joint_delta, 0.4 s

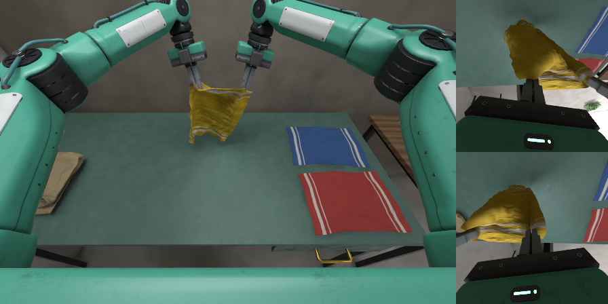R joints 101 16 -97 58 117 -90 41, 713 -60 1168, -16 24 -96, -1 -97 -24, 2. L joints 96 17 -88 52 112 -101 36, 716 105 1167, -27 -22 -94, -2 -97 24, 3. Torso joints 717. Base. Head 0 50. Camera 131 0 1504, 64 0 -77, 0 -100 0

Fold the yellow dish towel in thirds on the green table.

R484549477579494545513498 L477508479556509543535501 B500500500 E500500
